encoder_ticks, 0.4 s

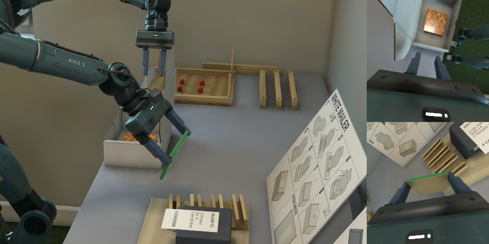R joints 110 46 -129 91 65 -37 -92, 639 -288 963, 66 2 -75, -32 -90 -30, 94. L joints 96 45 -98 87 -66 71 -52, 518 166 982, 0 -41 -91, -100 0 1, 36. Torso joints 393. Base. Camera 779 -1554 1575, -9 91 -40, 99 11 2
3303,2571,576,3080,2791,1627,1006,94,3138,2566,933,3042,1292,2853,1455,36,393,0,0,2048

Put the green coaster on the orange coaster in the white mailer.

3303,2662,667,3221,2883,1466,1099,91,3138,2566,933,3043,1292,2853,1455,36,393,0,0,2048
